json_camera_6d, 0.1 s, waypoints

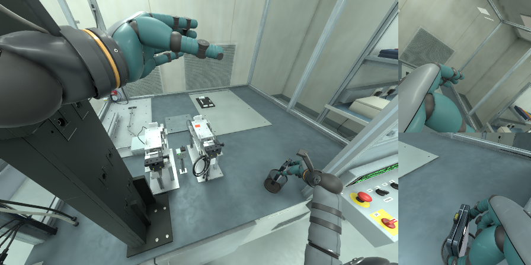R 398 170 619, -34 34 88, 82 -35 45, 41, tips 14 8 124, 15 83 125, 6 45 63, -10 43 56, -22 42 51. L 3 -151 213, 94 -14 32, 31 75 -58, 96, tips 15 12 123, 21 -106 124, 4 -106 125, -13 -107 122, -28 -104 102. Camera 683, 0 -77 -63
{"right": {"position": [0.398, 0.170, 0.619], "rotation": [-0.463, -0.872, 0.159, 0.819, -0.352, 0.453], "gripper": 0.041, "thumb": [0.014, 0.008, 0.124], "index": [0.015, 0.083, 0.125], "middle": [0.006, 0.045, 0.063], "ring": [-0.010, 0.043, 0.056], "little": [-0.022, 0.042, 0.051]}, "left": {"position": [0.003, -0.151, 0.213], "rotation": [0.154, -0.644, -0.749, 0.311, 0.751, -0.582], "gripper": 0.096, "thumb": [0.015, 0.012, 0.123], "index": [0.021, -0.106, 0.124], "middle": [0.004, -0.106, 0.125], "ring": [-0.013, -0.107, 0.122], "little": [-0.028, -0.104, 0.102]}}

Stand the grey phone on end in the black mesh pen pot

{"right": {"position": [0.398, 0.198, 0.641], "rotation": [-0.461, -0.873, 0.160, 0.820, -0.350, 0.453], "gripper": 0.027, "thumb": [0.018, 0.036, 0.120], "index": [0.017, 0.057, 0.121], "middle": [0.006, 0.045, 0.063], "ring": [-0.011, 0.042, 0.056], "little": [-0.022, 0.041, 0.051]}, "left": {"position": [0.002, -0.151, 0.212], "rotation": [0.153, -0.643, -0.750, 0.311, 0.752, -0.581], "gripper": 0.096, "thumb": [0.015, 0.012, 0.123], "index": [0.021, -0.106, 0.124], "middle": [0.004, -0.106, 0.125], "ring": [-0.013, -0.107, 0.122], "little": [-0.028, -0.104, 0.102]}}
